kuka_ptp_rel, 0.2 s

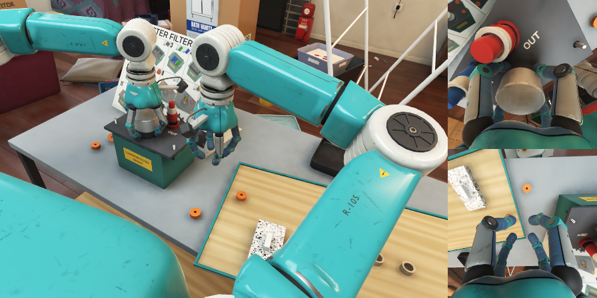R joints 99 49 -64 105 105 -99 46, 424 -121 175, 0 1 -100, 83 55 0, 33, tips 0 -23 123, 23 0 123, 0 23 123, -23 0 123. L joints 106 39 -80 87 -74 89 -30, 485 76 137, -1 1 -100, -17 -99 -1, 51, tips 0 31 122, 34 0 123, 0 -34 123, -31 0 122. Torso joints 309. Base. Camera -12 -280 566, 74 23 -63, 35 -94 6

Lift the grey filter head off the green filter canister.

R: PTP_REL {A1 0.01, A2 0.02, A3 0.01, A4 0.06, A5 0.01, A6 0.00, A7 0.04}
R: GRIP(32.2)
L: PTP_REL {A1 0.59, A2 0.10, A3 0.37, A4 -0.39, A5 0.51, A6 0.70, A7 -0.20}
L: GRIP(36.4)
L: SET_middle({middle_x 1.0, middle_y 0.3, middle_z -0.6})
L: SET_ring({ring_x 0.0, ring_y -1.0, ring_z -0.1})
